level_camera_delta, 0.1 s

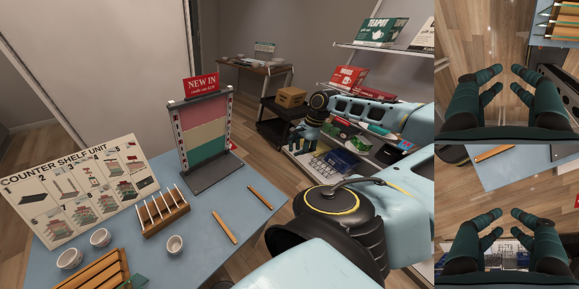R 342 416 457, -6 100 0, -32 -2 95, 12, tips 19 -14 131, 19 14 131, -19 14 131, -19 -14 131. L -481 401 -288, 0 100 0, 76 0 65, 12, tips 19 15 131, 19 -14 131, -19 -14 131, -19 14 131. Base. Head -40 40. Camera 1386, 0 64 77, 100 0 0

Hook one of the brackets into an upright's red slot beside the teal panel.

R410549515494476508499t500500500i500500500m500500500r500499500 L500500500500500500501t500500500i500500500m500500500r500500500 B500500500
